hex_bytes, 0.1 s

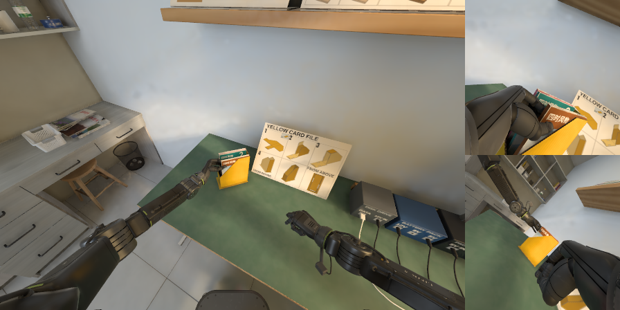R 204 586 228, -28 89 37, -54 -46 70, 0, tips 18 37 68, 14 40 104, 5 36 62, -9 33 56, -19 32 50. L -42 565 499, 94 19 29, 27 13 -96, 8, tips 14 -28 104, 18 -49 106, 2 -47 105, -10 -46 101, -23 -44 92. Base. Head 0 45. Camera 741, 0 71 71, 100 0 0

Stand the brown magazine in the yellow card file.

800800800800800800FFF800800800800800800800800800800800800800800800800800800800800800C997FF7EC80A8008128098007EF7FF800800800800800800800800800800800
